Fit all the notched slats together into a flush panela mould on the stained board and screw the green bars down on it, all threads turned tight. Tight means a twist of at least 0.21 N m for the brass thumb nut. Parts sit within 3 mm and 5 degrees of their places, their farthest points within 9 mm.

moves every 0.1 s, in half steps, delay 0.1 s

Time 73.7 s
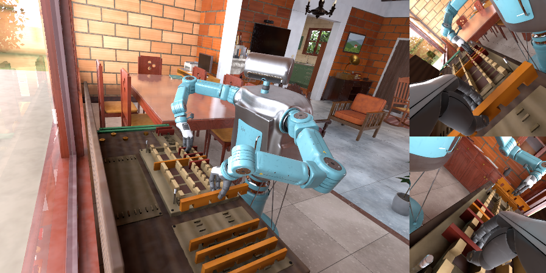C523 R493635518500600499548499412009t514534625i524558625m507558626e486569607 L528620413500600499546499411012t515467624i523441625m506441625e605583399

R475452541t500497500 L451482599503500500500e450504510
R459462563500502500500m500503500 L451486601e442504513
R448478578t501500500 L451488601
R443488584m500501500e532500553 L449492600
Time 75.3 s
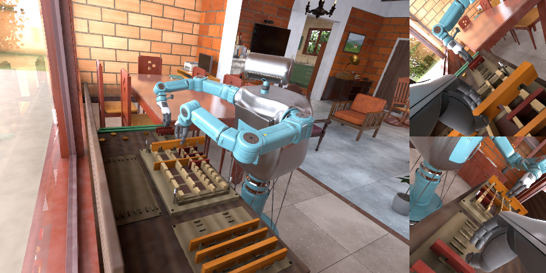C523 R456629578500600500547500411017t515531625i524562625m507563626e501571631 L485617499500600501546500411012t515467624i523441625m506441625e549583433

L458526584501500502500e466496578
L471530559e477486552
L482528533e489486528
L492518513e496494511
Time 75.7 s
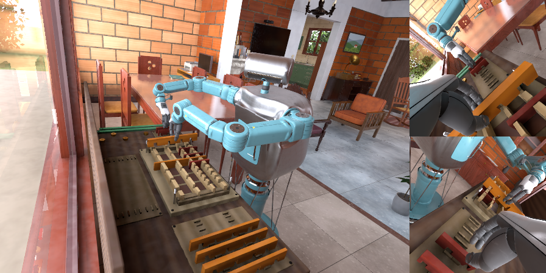C523 R454631579500600500547500412017t515531625i524562625m507563626e501571631 L477622517500600501546501411012t515467624i523441625m506441625e541582449

hold
R500500500
hold
R500502500 L499500498
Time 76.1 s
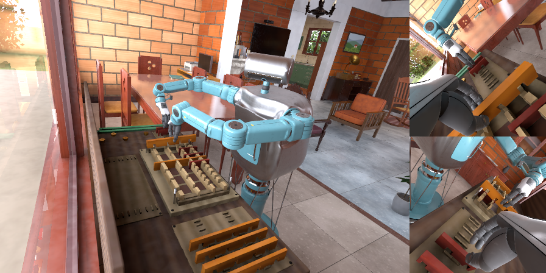C523 R454631579500600500547500411017t515531625i524562625m507563626e501571631 L476624518500600501546501411012t515467624i523441625m506441625e541581451

R500512500 L498508501498500504500
R498524501 L498518501496500508500e501496494
R498534501 L498526501t502488497e501494494
R500538500t500504500i500497500m500496500 L499528498e502502499
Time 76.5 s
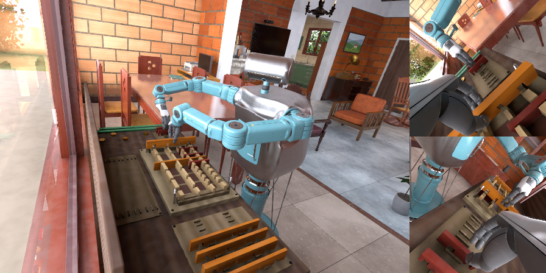C523 R454634579500600500547500411017t515531625i524562625m507563626e500572631 L475627518496600499546501411012t515467624i523441625m506441625e541581450

R500534500t500506500i500495500m500494500 L500528500e501510502
R501526502t500506500i500495500m500494500 L500526500
Rt500506500i500494500m500494500 L500526500
R500504500t500502499i500499499m499498499 L500524500
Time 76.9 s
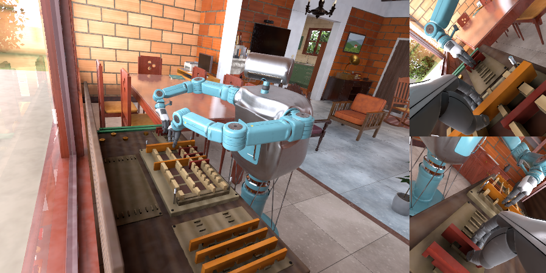C523 R454641579500600500547500412008t515535625i524558626m507558626e500573630 L475633518496600499546501411011t515467624i523440625m506440625e541582451

Rt501507498i499497499m499497498 L500522500
Rt501512496i499496498m499495497 L500520500
Rt502515495i499494498m500493497 L500512500
R500498500
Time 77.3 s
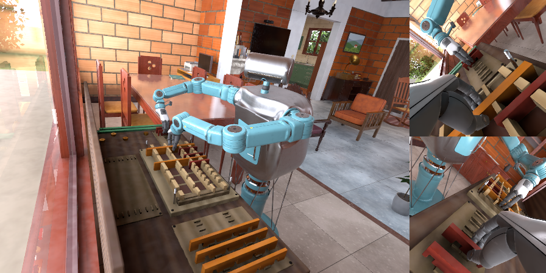C523 R454641579500600500547500411006t515536625i524557625m506557626e499573630 L475637518496600500546502411011t515467624i523440625m506440625e541585451

R500488500i499493498
R500476500m499492497
R500462500
R500454500e504480505
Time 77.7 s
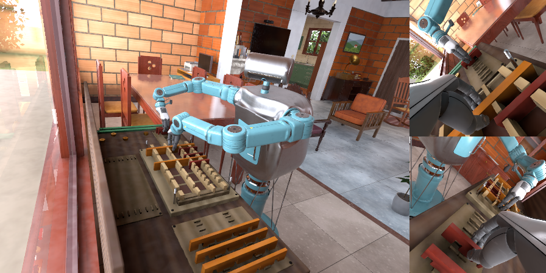C523 R454637579500600500546500411005t515537624i524557626m507557626e500573630 L475637518496600500546501411011t515467624i523440625m506440625e541585451

R500460500e502484503
R500470500
R500486500
hold
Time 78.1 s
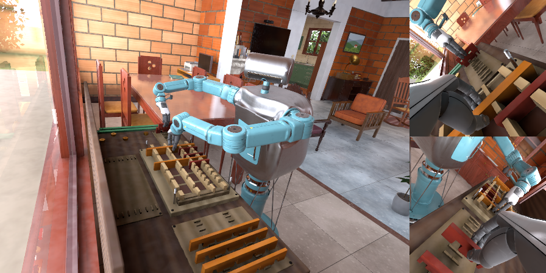C523 R455630579500600500547500411005t515537624i524557626m507557626e501570631 L475637518496600499546501411011t515467624i523440625m506440625e541585451

hold
hold
R504484492 Lt501494498i500503499m500503499
R511468482 L500500500t500499500i500501500m500501500
R525460459 Lt500501500i500499500m500499500
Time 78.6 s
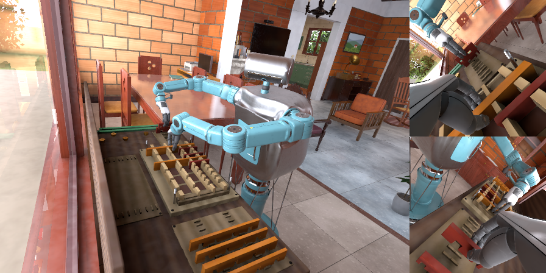C523 R455628579500600500547500411005t515537624i524557626m507557626e501570631 L475637518496600499546501411012t515467624i524440625m506440625e541585451

R538460437 L500494500t500502500i500498500m500498500
R546466421 L499478498t500502500i500497500m500497500
R550472413 L502460493t500499500i500501500m500501500
R555478410e484486482 L514454472t500499500i500501500m500500499
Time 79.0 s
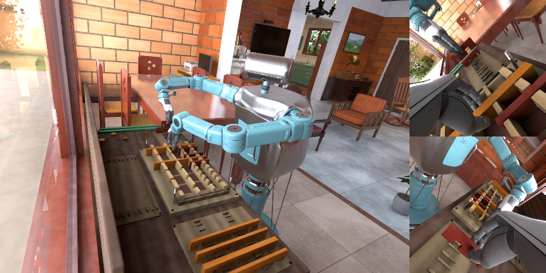C523 R462620567500600501547501411005t515537624i524557626m507557626e501568631 L475635518496600499546501411016t515469624i524438625m506438625e541584451

R555484410e481486477 L527458443i500501500
R554488408e477486469 L538470417m500499500e535482417
R554490408 L545482402i500499500e549488411
R555490410 L548488397500500497500e557494413
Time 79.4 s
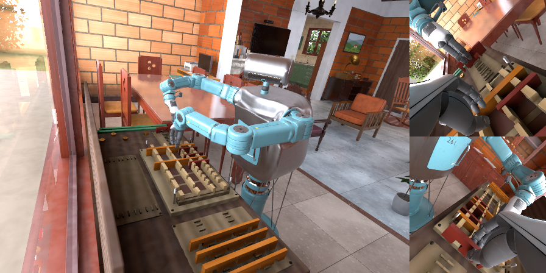C523 R473617547500600501546501411005t515537624i524557626m507557626e497566626 L480627507496600499546501411015t515468624i524439625m506438625e545580439

R555494410 L550494396
R554496408500500500500 L548494397
R554498408 L548496397
R555498410t500513495i498493497e471480427 L548496397e571498438
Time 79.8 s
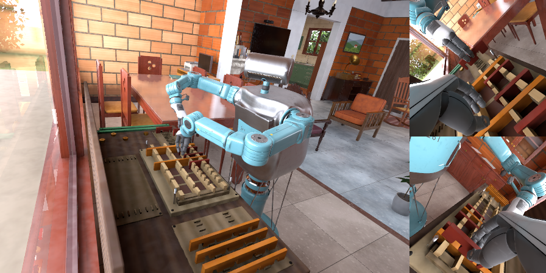C523 R485615527500600501547501411005t515537624i524557626m507557626e490562615 L491625485497600500547501412016t515468624i524438625m506438625e558580421

R555500410e474478422 L548498397e571496445
R555502410e478480417 L548498397500500497500e570498453
R552506409e482484411 L548498397e572500459
R552508409e488484407 L548500397e571500465
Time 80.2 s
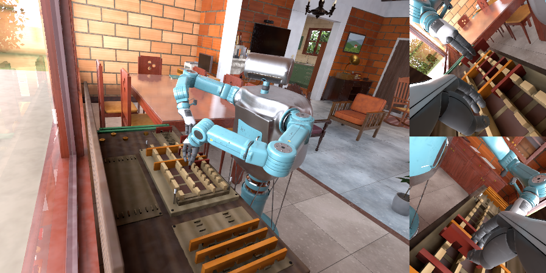C523 R496615508500600501547501412005t515536624i523556625m506556626e484558598 L501624463497600500546501411016t515468624i524438625m506438625e574580408

R555508410 L548500397e570500470
R555512410 L548502397e565498477
R553516411 L548504397e563498481
R550522416 L547504395500500497500e554496485
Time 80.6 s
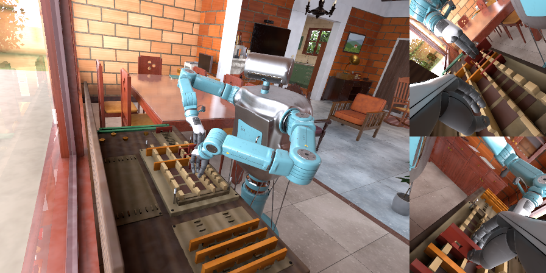C523 R508617488500600501547501412005t515536624i523556625m506556626e482555577 L511624441497600500546501411016t515468624i524438625m506438625e590580402

R542526426 L547504395
R529528449 L548504397
R517528470 L548506397
R506518488 L547508398
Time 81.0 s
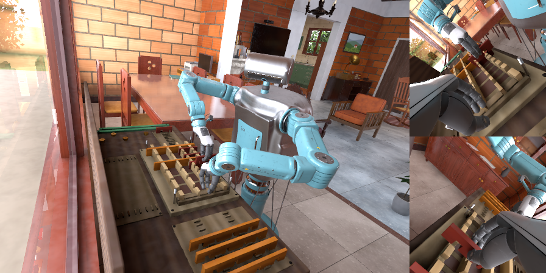C523 R517622473500600501547501412005t515536624i523556625m506556626e485556559 L522625419498600501546501411016t515468624i524438625m506438625e601580399

L548510400499500498500
L546514404e513494498
L540518410
L530520433
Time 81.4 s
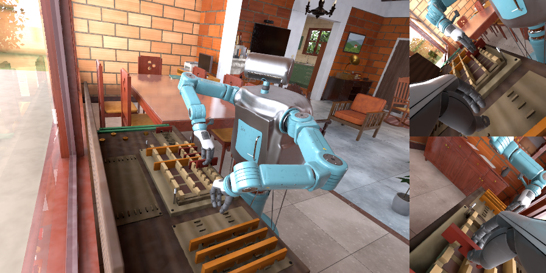C523 R518625471500600501547501411005t515536624i523556625m506556626e485558557 L532627398499600501546501411016t515468624i524438625m506438625e606579398

L519520459
L509512481499500498500
L502506493
L500502500
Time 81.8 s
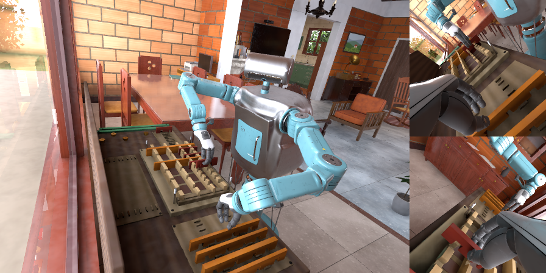C523 R518625471500600501547501411005t515536624i523556625m506556626e485558558 L537631387499600501546501411016t515468624i524438625m506438625e605580398

hold
hold
R501506502496502501500
R501512502492502499500 L500504500
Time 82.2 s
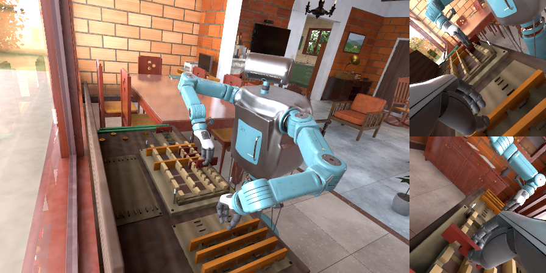C523 R517625471500600501547501411005t515536624i523556625m506556626e485558558 L537631387499600500546501411016t515468624i524438625m506438625e605580398

R501522502 L501512502
R501530502 L501524502499498498500
R502530499 L501534502
R500526500 L501538502t500497500i500502500m500503500
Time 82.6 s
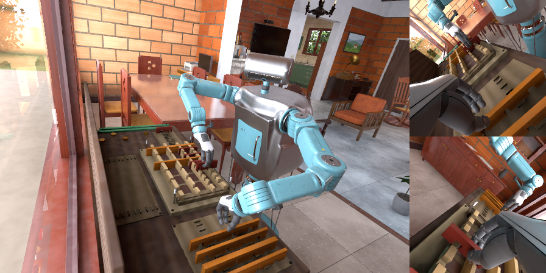C523 R518628471500600497546497411005t515536624i523556625m506556626e484560559 L537633387500600500546500411016t515468624i524438625m506438625e605581398

R500524500 L501532502t500495500i500505500m500505500
R500524500 L500524500m500505500
R500524500 L500514500t500496500i500505500m500505500
R500520500e502500493 Lt500501500i500505500m500501500
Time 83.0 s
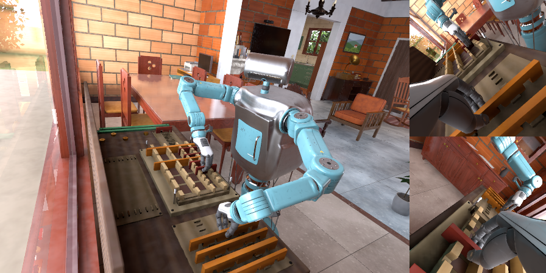C523 R518634471500600497546497411005t514536624i523556625m506556626e484563558 L537640387500600500547500412009t515465624i524442625m506442625e605584399

R500512500e502498496 Lt500496499i500501499m500502499
Lt501491497i499502499m500503498
Lt501485495i499504498m500505497
L500498500
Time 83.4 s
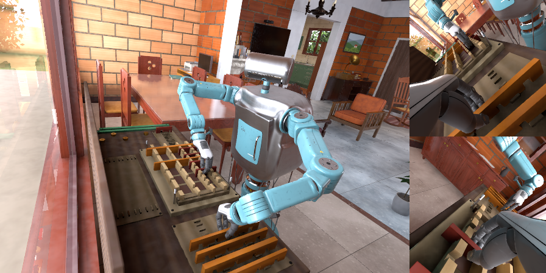C523 R518637471500600497546497411005t514536624i523556625m506556626e484564557 L537641388500600500547500412007t515465624i524443625m507443625e605584399

L500488500i499506498m499506497
L499474498m499507497
L499462498
L500456500
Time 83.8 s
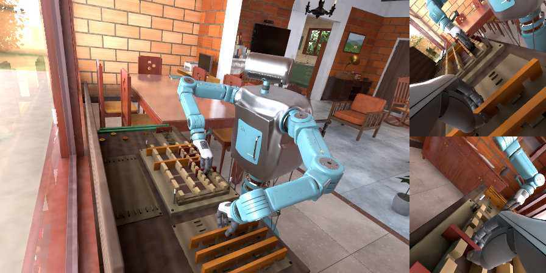C523 R518637471500600497546497411005t514536624i523556625m506556626e484564557 L537639388500600500547500412005t515463624i524443625m506443625e605583399

L500458500
L500470500
L500484500
hold
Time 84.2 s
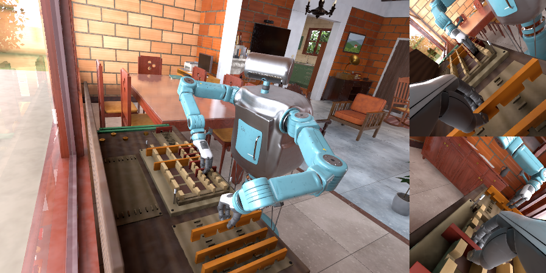C523 R518637471500600497546497411005t514536624i523556625m506556626e484564557 L537630388500600500547500412005t515463624i524443625m506443625e606580398

hold
hold
Rt501507498i500497499m500496498 L496486508500492500500
Rt499500500i500499500m500499500 L491474519500480500500e521482495
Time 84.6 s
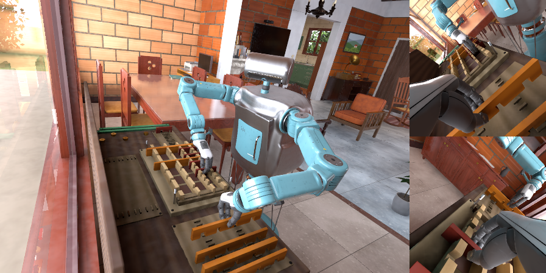C523 R518637471500600497546497411005t514536624i523556625m506556626e484564557 L537630388500600500548500412005t515463624i524443625m506443625e606580398

R498500501t500499500i500501500m500501500 L485468534500464500500
R498496501t500499500i500502500m500502500 L479472545500450500500
R500478500t500499500i500503500m500503500 L476476555500442500500
R497460502498504501500t500498500i500503500m500503500 L474480559501438502500
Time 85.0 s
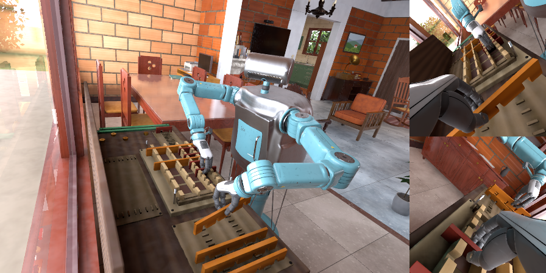C523 R518636471500600497546497411009t514534625i524558625m507558626e484564557 L533624395501600499571499430005t515463624i524443625m506443625e614577398

R480456517500522500500t500497500i500503500m500503500 L474484559501438502500
R465462536502540499500t500498500m500504500 L474488559503438500500
R448472551500554497500t501499500i500502500 L474490559502436499500
R440482560500562497500 L475492561500436500500
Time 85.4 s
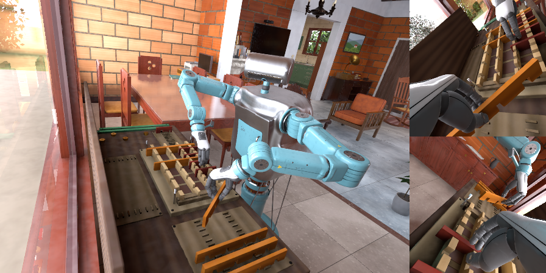C523 R514628475500600497532498405015t514531625i524561625m507561626e484555563 L529621406501600499593499463005t515463624i524443625m506443625e621575398

R438490564500566497500m500500499 L475492561501436502500
R437492566502566499500e495500574 L474494559503436500500i498507497m500506498
R435494570502566499500e498504574 L473496557501436502500
R436494575500566497500e502504570 L473496557501436502500
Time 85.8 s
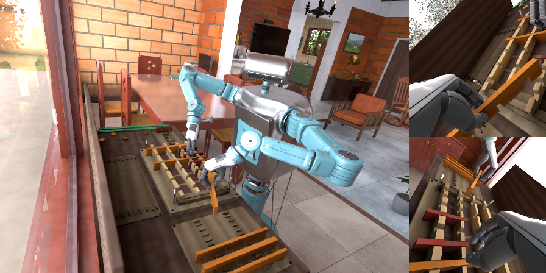C523 R499625490500600497480497402016t515531625i524562625m507562625e483551578 L523619421501600500599499514005t515463624i524443625m507443625e616575398

R438496578500566497500 L473494557501436502500e408502506
R438498581502564499500 L473496557500436500500e390500517
R440498584502564499500 L474498559500436500500e380502527
R443498587502566499500 L474500559500436500500e377506539
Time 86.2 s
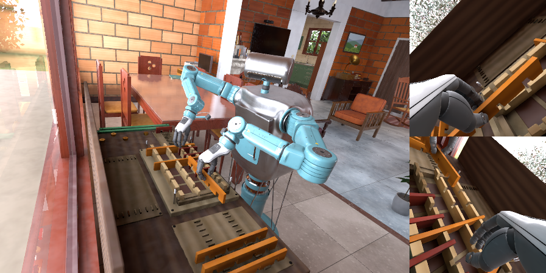C523 R487624505500600497442498419016t515531625i524562625m507562625e484552594 L518618432500600500585500552005t515463624i523443625m507443625e597576399

R443500592503566498500 L473502557500436500500e380496549
R446498592502564499500 L474500559500436500500e385474560
R451500596502564499500 L477502559499436498500e392458570
R453502597503564500500 L474502559500436500500e405452573
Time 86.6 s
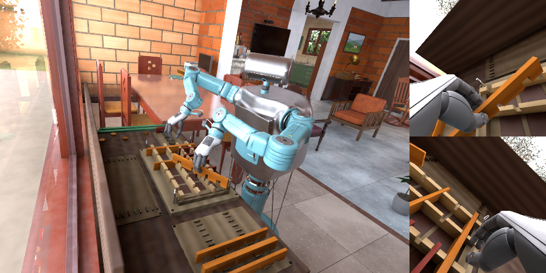C523 R475624525501600498411500455016t515531625i524562625m507562625e487554607 L512619444500600500553500585005t515463624i523443625m507443625e572574409

R455504598503564500500 L474504559500436500500e415454580
R458502598502566499500 L476506558500438500500e424456586
R462502600502566499500 L474506559500438500500e436458588
R467504599502564499500 L473508557500438500500e443466592
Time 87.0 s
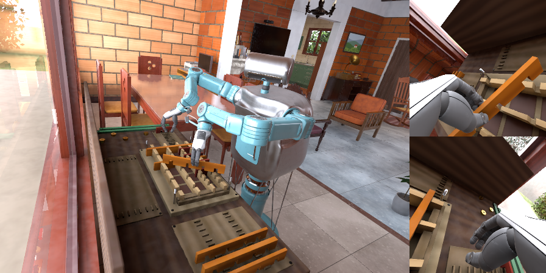C523 R465624548500600498400501508016t515531625i524562625m507562625e492557617 L506620458500600500503500600005t515463624i523443625m507443625e553564426

R469506600503564500500 L474510556498440501500e454476589
R474506599503564500500 L478514551500444503500e463496577
R477508597502564499500 L483518538501458502500e475522551
R480510594502564499500 L488518524501474502500
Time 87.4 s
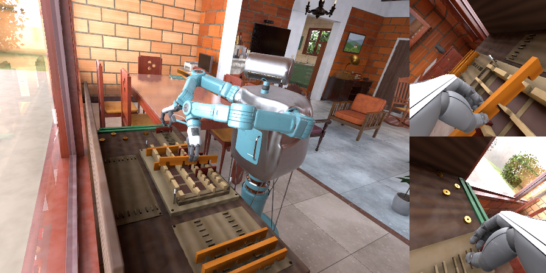C523 R459626570500600499415501553016t515531625i524562625m507562625e497560625 L501622470500600499461501592005t515463624i523443625m507443625e543560445

R484512589503562500500 L496512511500488500500
R486516582503558500500
R491518562502544499500 L500500500
R494518539502528499500 Lt502488496i499506498m499506497
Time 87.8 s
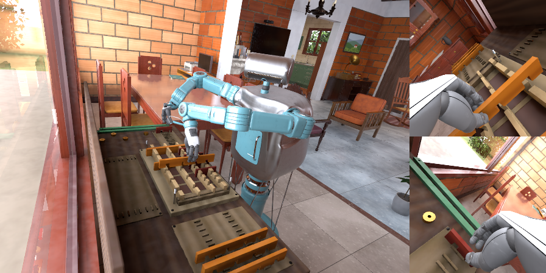C523 R455629588500600499446501584016t515531625i524562625m507562625e500564630 L500624472500600499454501589005t515463624i523443625m507443625e541563449

R497512520
R499504506501504502500 L500500500
hold
hold
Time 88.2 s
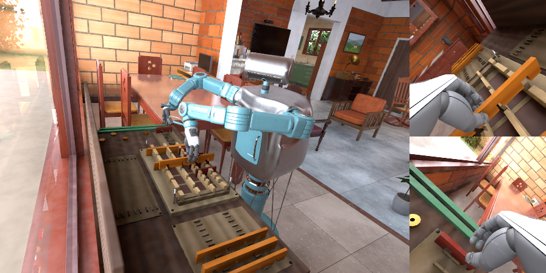C523 R455631592500600500454500589016t515531625i524562625m507562625e501565631 L500624472500600499454501589005t516463624i523443625m507443625e541563449

R499514498 L497510500499502498500
R499526498500498500500 L497520500498504497500
R499536498 L497528500
R500538500t500504500i500498500m500498500 L500530500e498526501
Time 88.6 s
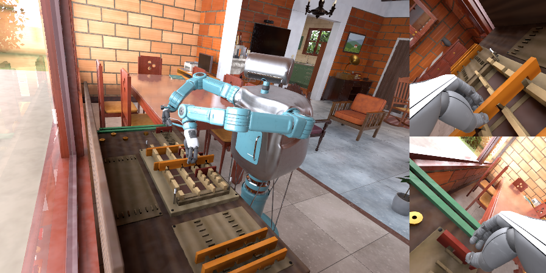C523 R455634592500600500453500589016t515531625i524562625m507562625e500566631 L500627472501600498456502590005t516463624i523443625m507443625e540565450

R500534500t500506500i500496500m500496500 L500528500e499530498
R499524498i500496500m500496500 L500524500e499526498
R500514500t500505500i500496500m500496500 L500522500e500524500
Rt500500499m500495500 L500522500e501520502
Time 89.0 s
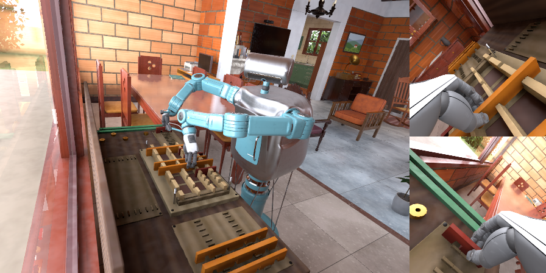C523 R455640591500600500453500588009t515536625i524559625m507559625e499567629 L500633472501600498456502590005t516463624i523443625m506443625e540570450

Rt500504499i500499500m500499500 L500522500e500516503
Rt501509497i499497499m499498499 L500520500
Rt501515495i499495498m499497497 L500512500
R500498500m499495497
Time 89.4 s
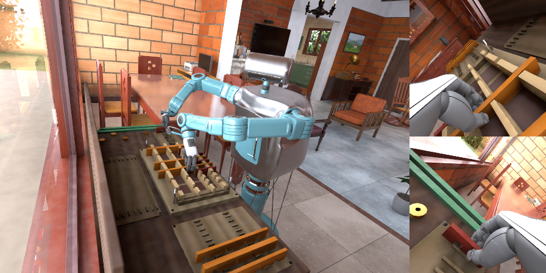C523 R455641592500600500453500588006t515537624i524558626m506558625e499567629 L500637472501600498456502590005t516464624i523443625m506444625e540574451

R500488500i499493498m500494497
R499476498
R499462498 L500502500
R500454500
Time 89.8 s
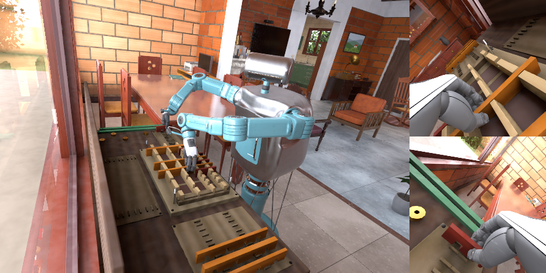C523 R455637592500600500453500588005t515538624i524558626m507558625e499567630 L500637472501600498456502590005t516463624i523443625m506444625e540574451

R500460500
R500470500
R500484500
hold
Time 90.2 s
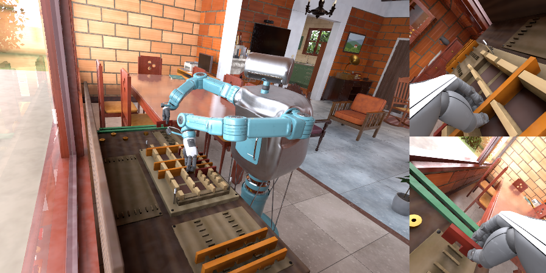C523 R455630592500600500453500588005t515538624i524558626m507558625e501565631 L500637472501600498456502590005t516463624i523443625m506444625e540574451

hold
hold
R502488486502492499500 Lt500494498i500503499m500503499
R506474468502480499500 L500500500t499500500i500501500m500501500
R510470440500462500500 Lt500501500i500499500m500499500
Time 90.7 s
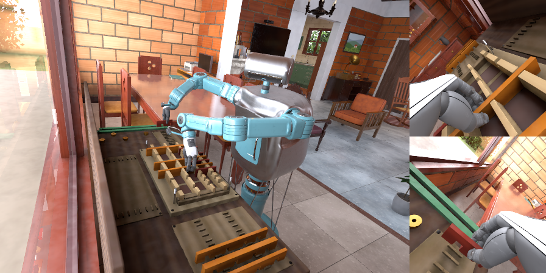C523 R455629591500600500451500587005t515538624i524558626m507558625e501565631 L500637472501600498456502590005t516464624i524443625m507443625e540574451

R515474416500448500500 L500496500t500501500i500498500m500498500
R519478401500440500500e477476469 L500478500t500502500i500497500m500497500
R524482395500438500500e477472465 L502460496500502500500t500503500i500497500m500497500e503468490
R529486394499436498500e476476461 L510456480500520500500e510450470
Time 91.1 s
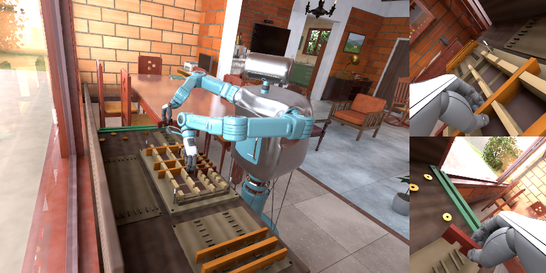C523 R458623574500600501425500566005t515538624i524558626m507558625e497562626 L500635472501600498456502590010t515466624i524441625m507441625e540573450

R530490393499436498500e476480458 L520462460500540500500t500501500m500498500e522434449
R533490393497438500500e477480455 L527470443502554499500i500499500e537420435
R537492395498438501500e477482452 L532482436502560499500m500499500e548432427
R538494397500440500500e477484452 L533488433500564497500t500501500
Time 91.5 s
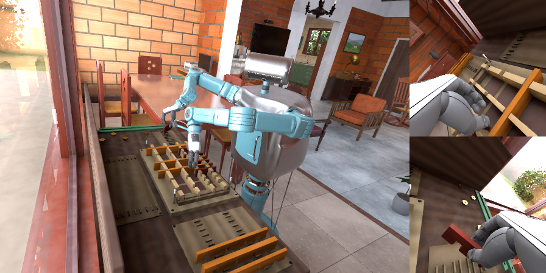C523 R464620552500600501403500524005t515538624i524558626m507558625e492556617 L503627464501600498479502598014t515468624i524439625m507439625e545559441

R540496396499440498500e479486448 L532492432500564497500
R544496395499440498500t502512497i498493497e480488443 L533494431502564499500
R547496398499440498500e483488443 L534494435502564499500e592492409
R549498401499440498500e486490444 L534496435502564499500
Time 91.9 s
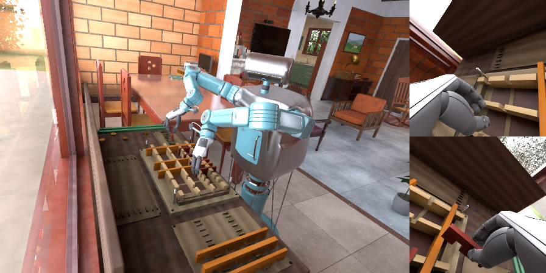C523 R473619529500600501402500480005t515538624i524558626m507558625e487553605 L510625450501600498526501596016t515469624i524438625m507438625e559551423

R552498402498440501500e488490440 L533496433502564499500
R555498402498440501500e488496440 L533496433500564500500
R557498403499440498500e491496437 L534498432500564500500
R560500406499438498500e494500438 L533500433502566499500
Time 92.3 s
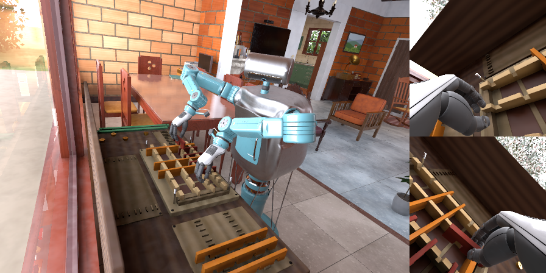C523 R484619508499600501421500439005t515537625i523557625m507558625e484551591 L517624436501600499568501574016t515469624i524438625m507438625e583552406

R562500409499438498500e497500435 L533500433502566499500
R566502411497438500500e500500430 L534500432502564499500e624546483
R564506412499436498500e504504428 L533502433500564500500
R564504418500438500500e506504431 L532502432500564500500
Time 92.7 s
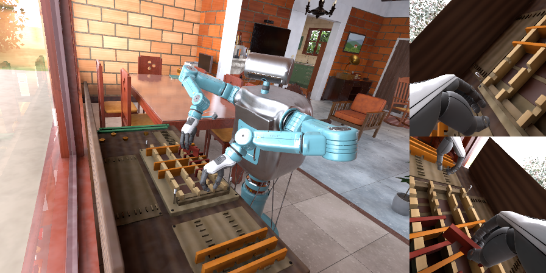C523 R498619488500600501456500410005t515537625i523557625m507558625e483551576 L524624422501600500594499534016t515469624i524438625m507438625e611558399

R563504424497440500500e510504430 L530502436500562500500
R561506428497442500500e511510434 L528502440500558500500
R559506432500444500500 L528504440498558501500e522524503
R558510437500444500500 L530504440500560500500e508524501
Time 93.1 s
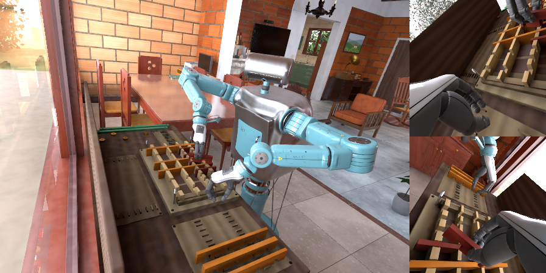C523 R511620471500600500500500400005t515537625i523557625m507558625e485552561 L531625408501600500600499490016t515469624i524438625m507438625e625564399

R559514439499444498500 L532506436499564498500e488512497
R549516449497450500500 L531506435500566500500
R535520464498464501500 L530510436500566500500
R520516480500478500500 L529510439500566500500
